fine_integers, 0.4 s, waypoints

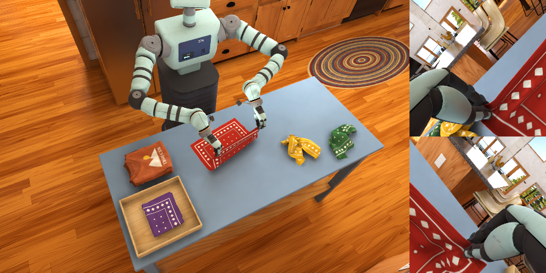R 637 -127 977, 23 7 -97, 94 23 24, 0, tips 12 32 106, 18 41 105, 3 40 106. L 587 143 976, 24 2 -97, -97 -6 -24, 0, tips 14 -34 105, 18 -43 106, 5 -40 106. Base. Camera 1203 -503 2098, -50 27 -82, 43 90 3
63676,-12708,97678,18419,23450,2978,0,1197,3170,10587,1820,4052,10497,343,3983,10640,58731,14257,97609,-21517,20225,-2478,0,1385,-3351,10541,1841,-4268,10570,507,-4042,10613,0,0,0

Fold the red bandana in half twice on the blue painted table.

61717,-13235,98803,18436,23196,3111,0,1491,5733,9532,1583,2684,9877,432,3129,10163,56726,13980,98750,-21523,20236,-2423,0,1506,-5703,9531,1598,-2728,9854,428,-3229,10152,-15,35,3
